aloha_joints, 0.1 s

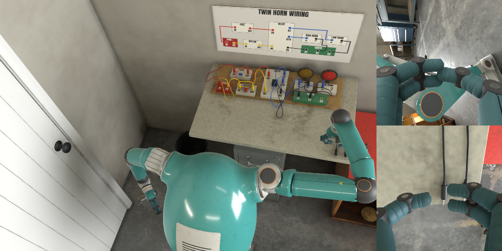R joints 134 122 -101 119 -83 88 -69, 393 -473 913, 10 -8 -99, 4 -100 8, 19, tips 0 -19 130, 12 17 130, -12 18 130. L joints 45 56 -110 53 -23 70 0, 23 370 455, -68 -63 -38, 24 29 -92, 0, tips 0 6 129, 12 -3 130, -12 -3 130. Torso joints 362. Base. Camera -509 -291 2340, 50 29 -82, 29 -94 -16
[0.780, 0.980, -1.916, 0.925, -0.393, 1.217, -0.001, 0.00, 0.000, 0.006, 0.129, 0.012, -0.003, 0.130, -0.012, -0.003, 0.130, 2.346, 2.130, -1.757, 2.084, -1.455, 1.529, -1.199, 0.15, 0.000, -0.019, 0.130, 0.012, 0.017, 0.130, -0.012, 0.018, 0.130, 0.362, 0.000, 0.000, 0.000]

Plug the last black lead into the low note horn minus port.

[0.780, 0.981, -1.916, 0.926, -0.393, 1.216, -0.001, 0.00, 0.000, 0.006, 0.129, 0.012, -0.002, 0.130, -0.012, -0.002, 0.130, 2.298, 2.076, -1.762, 2.068, -1.475, 1.592, -1.035, 0.16, 0.000, -0.019, 0.130, 0.012, 0.018, 0.130, -0.012, 0.018, 0.130, 0.362, 0.000, 0.000, 0.000]
